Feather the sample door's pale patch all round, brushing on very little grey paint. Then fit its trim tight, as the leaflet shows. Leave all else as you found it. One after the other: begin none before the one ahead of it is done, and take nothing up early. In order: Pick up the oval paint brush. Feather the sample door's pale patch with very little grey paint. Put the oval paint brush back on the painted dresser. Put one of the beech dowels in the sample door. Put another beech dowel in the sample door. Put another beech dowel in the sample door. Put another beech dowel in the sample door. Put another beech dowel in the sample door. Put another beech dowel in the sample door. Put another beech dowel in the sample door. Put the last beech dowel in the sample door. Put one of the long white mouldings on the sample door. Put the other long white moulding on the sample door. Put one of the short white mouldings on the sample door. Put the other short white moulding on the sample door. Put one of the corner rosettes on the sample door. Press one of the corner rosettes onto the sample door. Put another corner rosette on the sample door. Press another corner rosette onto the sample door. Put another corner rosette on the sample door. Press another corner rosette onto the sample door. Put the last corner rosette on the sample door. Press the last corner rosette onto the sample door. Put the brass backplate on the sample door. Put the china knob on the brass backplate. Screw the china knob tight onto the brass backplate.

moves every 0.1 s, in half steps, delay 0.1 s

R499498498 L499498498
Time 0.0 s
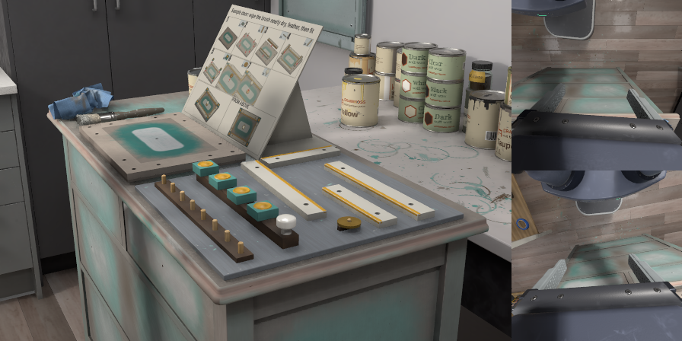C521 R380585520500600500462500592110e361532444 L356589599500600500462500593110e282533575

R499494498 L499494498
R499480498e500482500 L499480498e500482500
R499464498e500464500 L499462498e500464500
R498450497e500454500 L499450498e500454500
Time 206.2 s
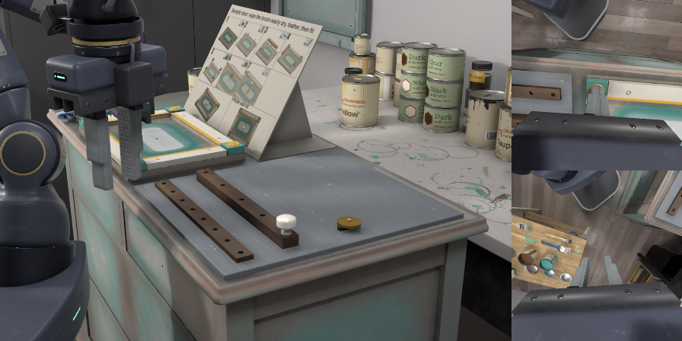C521 R463569416500600500562500578027e389517394 L439616566500600500454500589000e373521544

hold
L500488497
L508468494
L535458477
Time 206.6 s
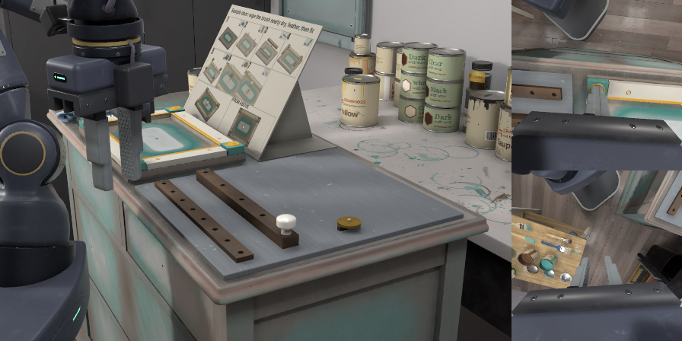C521 R463569417500600500562500578027e389517394 L440613565500600500454500589000e372522544

L561468458
L581482444
L590494440500500500540
L592500439500502500540
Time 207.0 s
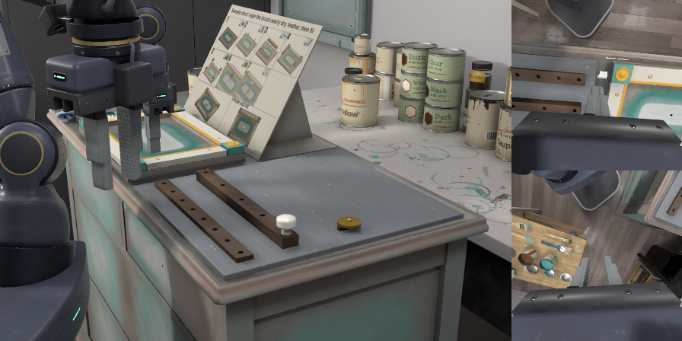C521 R463569417500600500562500578027e389517394 L456608555500600501454499589000e384519548

L590500437499502498540
L589498438499500498540
L590498437499500498540
L590500437499500498531
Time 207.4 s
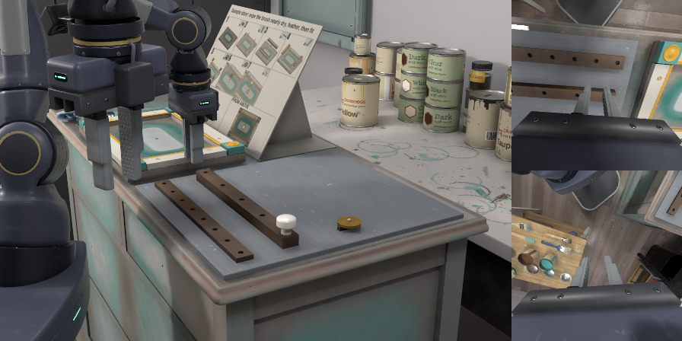C521 R463569417500600500562500578027e389517394 L475608542499600500455499589035e405517551

L589500438
L592498439
L592498439
L589500438
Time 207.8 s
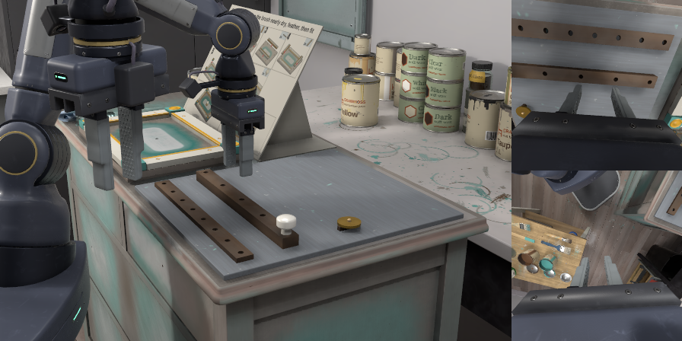C521 R463569417500600500562500578027e389517394 L495608529499600500455500589052e426519549

L589500438
L589498438
L589498438
L590498437
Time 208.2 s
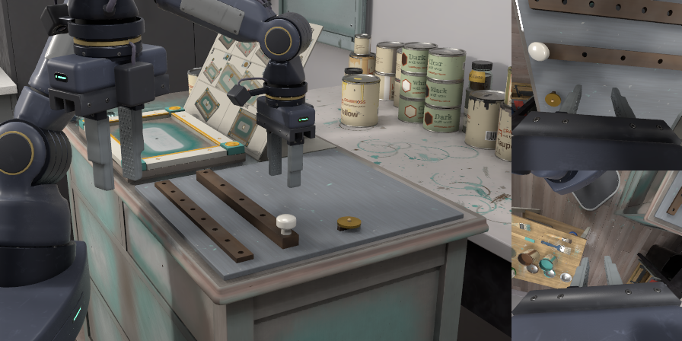C521 R463569417500600500562500578027e388517394 L515609516499600500455500589052e445525543

L587500442
L577504447
L566508455
L542516470
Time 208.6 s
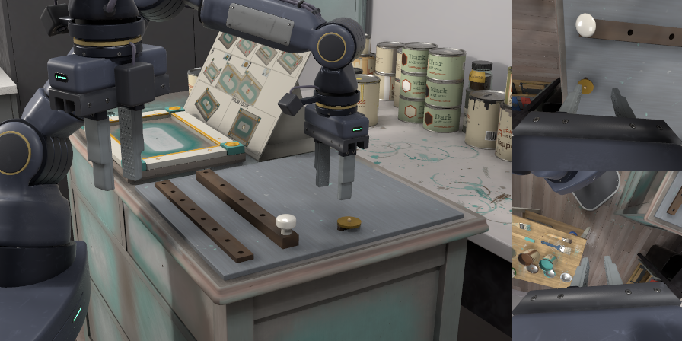C521 R463569416500600500562500578027e388517394 L532610504499600500455500589052e461534533

L519522486
L505514496
hold
hold
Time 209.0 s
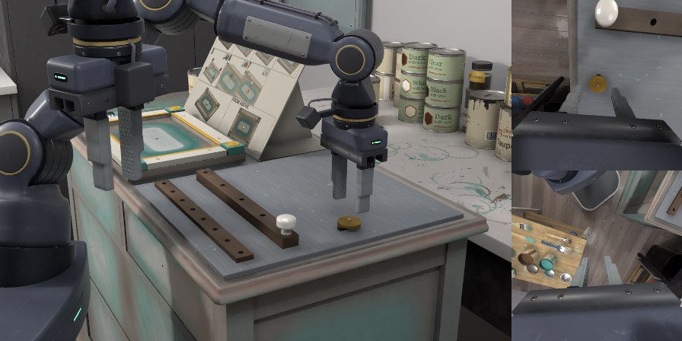C521 R463569417500600500562500578027e388517394 L535613503500600500455500589052e464537531

L498500501
hold
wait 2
L496498501
hold
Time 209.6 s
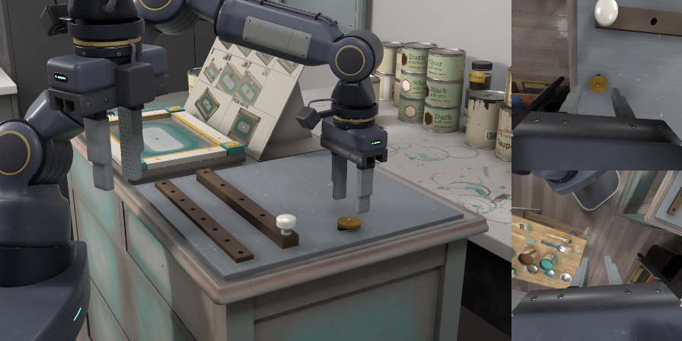C521 R463569416500600500562500578027e388517394 L535613503500600500455500589052e463537532

hold
hold
L497522502
L498542504
L498542504
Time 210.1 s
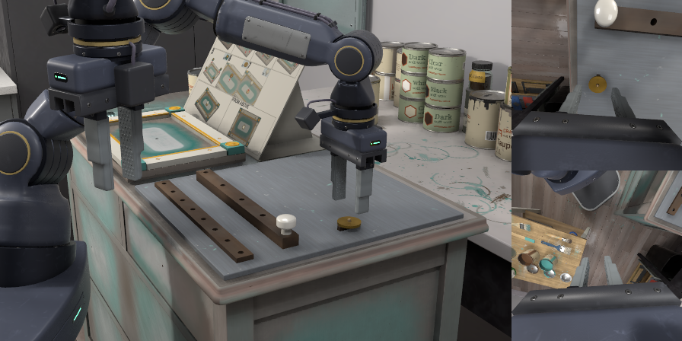C521 R463569416500600500562500578027e388517394 L534616503500600500455500589052e464537532

L498524501
L496510501
hold
L498498501
